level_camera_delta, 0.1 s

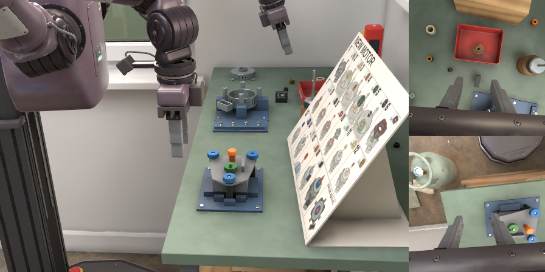R -60 414 841, 0 100 0, 13 0 99, 45. L 209 412 1411, 31 95 0, 0 0 -100, 45. Base. Camera 571, -2 43 90, 100 4 0

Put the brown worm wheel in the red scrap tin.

R500501499 L493502500500500501500 B500500500
